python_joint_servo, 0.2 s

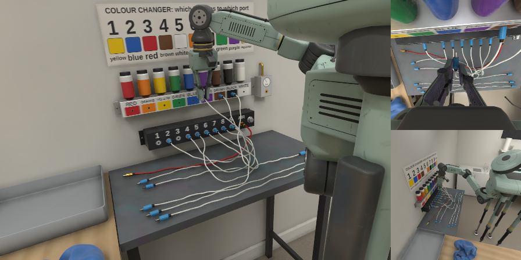R joints 49 115 -67 92 110 -105 56, 721 26 262, 15 -1 -99, -8 -100 0, 12. Torso joints 583. Base. Camera -10 360 416, 88 -35 -33, -40 -91 -8
arm.servo_j([0.851, 2.010, -1.167, 1.604, 1.923, -1.839, 0.973])
arm.gripper.move(0.012)
torso.move(0.583)
base.move(0.000, 0.000, 0.000)

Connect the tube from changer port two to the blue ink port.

arm.servo_j([0.811, 1.978, -1.198, 1.575, 1.878, -1.807, 0.885])
arm.gripper.move(0.000)
